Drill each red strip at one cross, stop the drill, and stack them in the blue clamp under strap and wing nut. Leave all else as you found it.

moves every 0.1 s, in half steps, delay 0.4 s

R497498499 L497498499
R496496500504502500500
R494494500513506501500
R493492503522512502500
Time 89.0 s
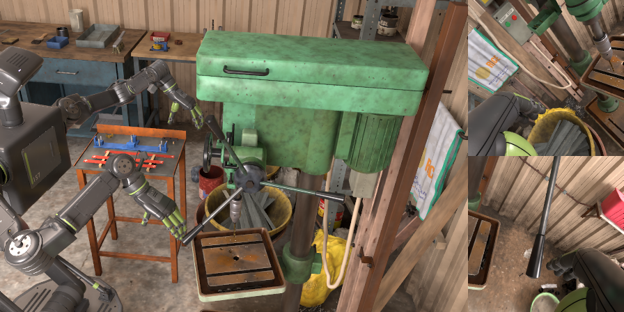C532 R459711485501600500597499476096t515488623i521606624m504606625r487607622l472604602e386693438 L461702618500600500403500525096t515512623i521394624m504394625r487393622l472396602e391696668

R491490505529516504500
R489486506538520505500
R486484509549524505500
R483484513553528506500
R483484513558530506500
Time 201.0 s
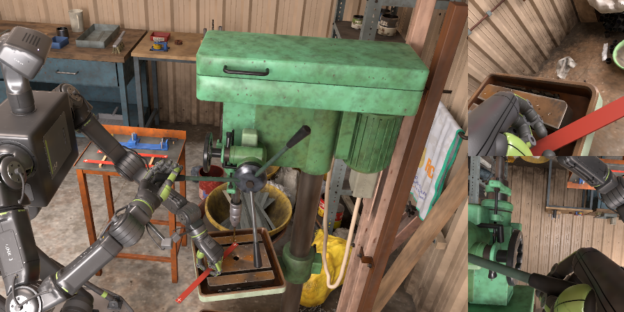C532 R469666493555439557481557580000t516555619i521559626m505540621r488545619l473550609e387721424 L489792515495599491415500552007t517470606i518438608m506457574r490460566l479461560e414726579

Li501505498m500500497r500500497
Rt510521487 Lt500496498m500500497r500500497l501499498
L497502499
L495502498t500497499i501505498m500500498r500500498l500500498
L494502496t500499499i500502499m500500501r500500501l500501500
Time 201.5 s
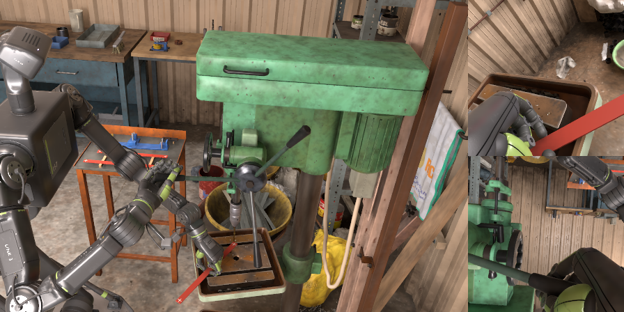C532 R469666493555439557481557580000t516555619i521559626m505540621r488545619l473550609e387721424 L489792515494599491415500552007t518469606i518438607m507457571r490460563l479461557e414726579

Lt500501500i500499500l500500501
Lt500504501i500497500
Li500497500l500500501
Lt500502500
Rt510521486 Li499497501
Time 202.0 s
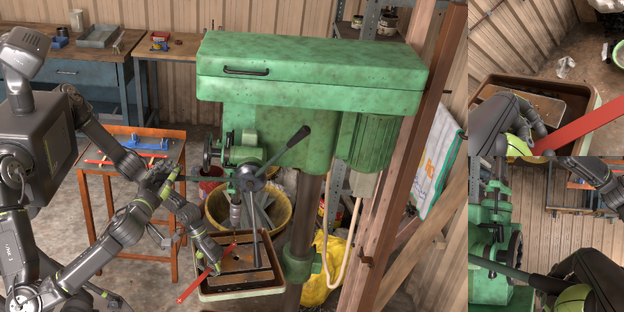C532 R469666493555439557481557580000t516555619i521559626m505540621r488545619l473550609e387721424 L489792515494599491415500552007t518469606i518438607m507457568r490460560l479461554e414726579

L499498498t500500499
L500496500
Li499497502
hold
hold
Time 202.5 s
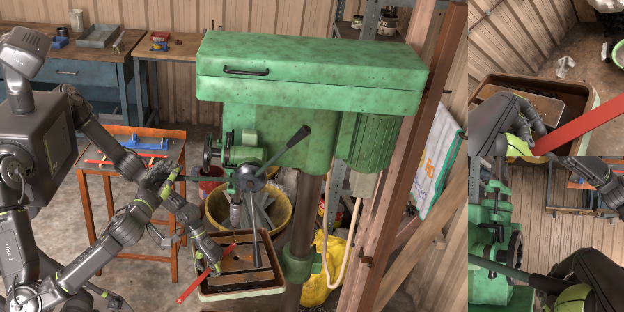C532 R469666493555439557481557580000t516555619i521559626m505540621r488545619l473550609e387721424 L488792515494599491415500552011t518472606i518436606m507457569r490460561l479461555e414726579

hold
L497498499
hold
hold
hold
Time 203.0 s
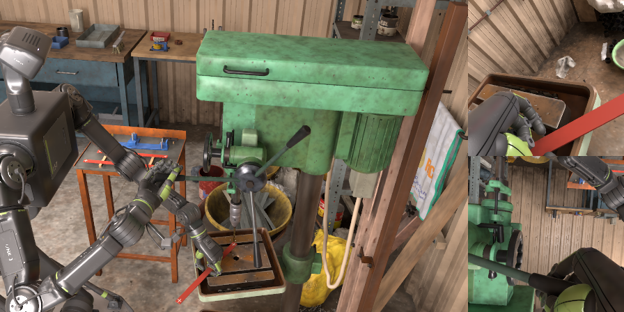C532 R469666493555439557481557580000t516555619i521559626m505540621r488545619l473550609e387721424 L488792515494599491415500552012t518472606i517434608m507457569r490460561l479461555e414726579

hold
Li501500500
hold
hold
hold
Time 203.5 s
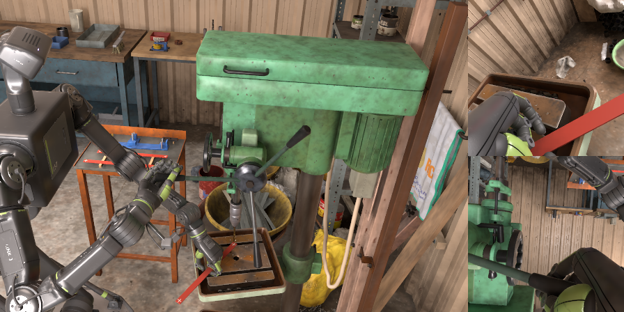C532 R469666493555439557481557580000t516555619i521559626m505540621r488545619l473550609e387721424 L488792515494599491415500552012t518472606i517433608m507457569r490460561l479461555e414726580

hold
Li499501500
hold
L499498498
hold
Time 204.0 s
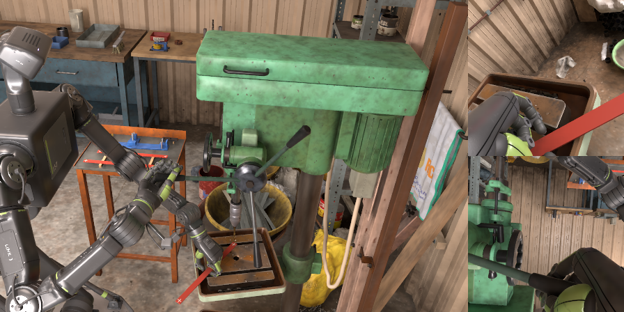C532 R469666493555439557481557580000t516555619i521559626m505540621r488545619l473550609e387721424 L488792515494599491415500552012t518472606i518434608m507457569r490460561l479461555e414726580

hold
L496498500
L491498504
Li500499500m500500501r500500501l500500501
hold
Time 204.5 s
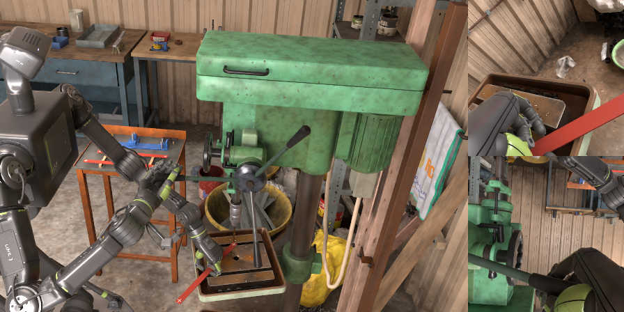C532 R469666493555439557481557580000t516555619i521559626m505540621r488545619l473550609e387721424 L488792515494599491415499552012t518472606i517435607m507457569r490460561l479461555e414726579

hold
hold
hold
hold
hold
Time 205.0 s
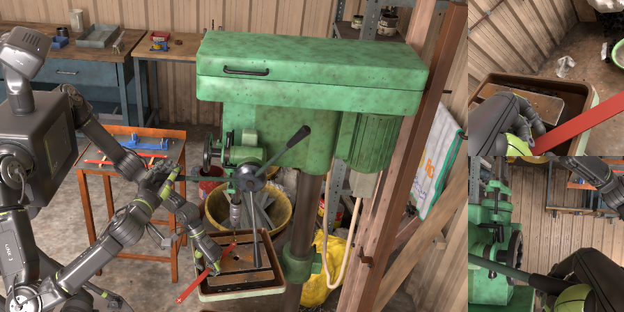C532 R469666493555439557481557580000t516555619i521559626m505540621r488545619l473550609e387721424 L487792516494599491415500552012t518472606i517434607m507457570r490460562l478461556e413727581

hold
hold
hold
hold
hold
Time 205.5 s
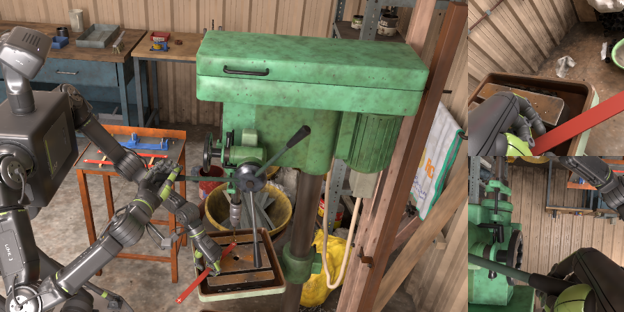C532 R469666493555439557481557580000t516555619i521559626m505540621r488545619l473550609e387721424 L487792516494599491415500552012t518472606i517434607m507457570r490460562l478461556e413727581

hold
Rt510522486
hold
hold
hold
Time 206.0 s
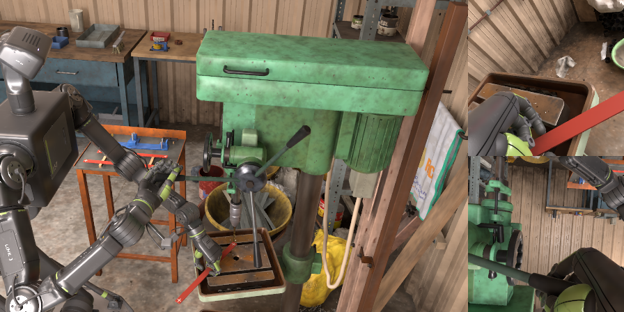C532 R469666493555439557481557580000t516555619i521559626m505540621r488545619l473550609e387721424 L487792516494599491415500552012t518472606i517434607m507457570r490460562l478461556e413727581

hold
hold
hold
hold
hold
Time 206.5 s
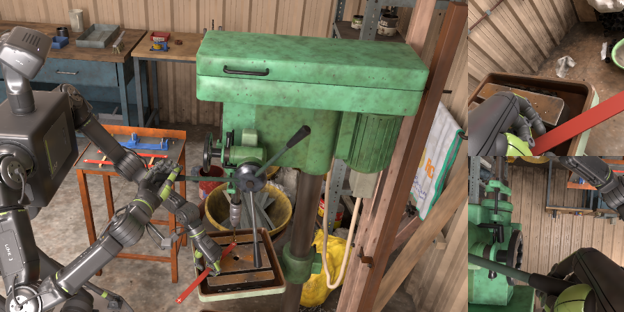C532 R469666493555439557481557580000t516555619i521559626m505540621r488545619l473550609e387721424 L487792515494599491415500552012t518472606i517434607m507457570r490460562l478461556e413727581

Rm501498499 Li500499501
hold
hold
hold
hold
